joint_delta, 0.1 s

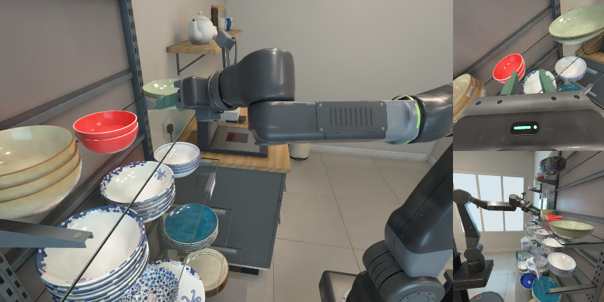R joints -10 4 87 -56 40 83, 589 -64 343, 84 -39 -38, -51 -80 -31, 45. Torso joints 473. Camera 409 408 519, 12 -86 -50, -99 -15 2

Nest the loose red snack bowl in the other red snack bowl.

done
